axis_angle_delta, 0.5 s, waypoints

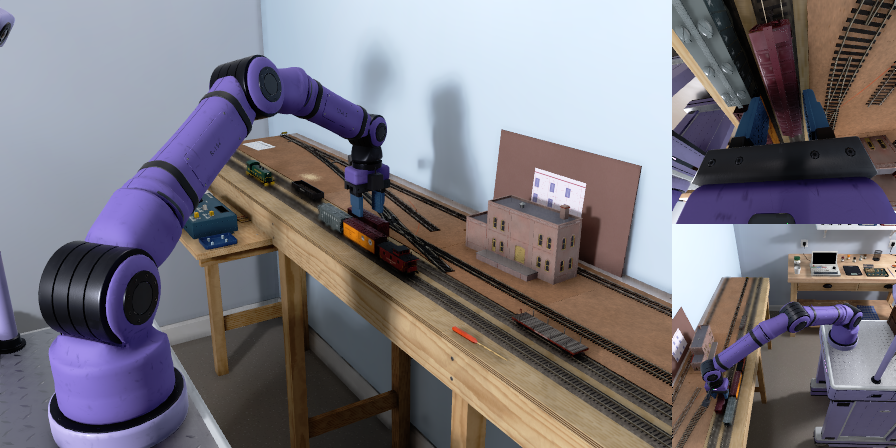R 903 376 64, 0 0 -100, 100 1 0, 44. Camera 133 -961 590, 43 84 -34, 88 -47 -3

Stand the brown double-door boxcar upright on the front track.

position: 0.0 0.1 -2.3; rotation: -0.20 0.78 0.60 0.4; gripper: 4.4
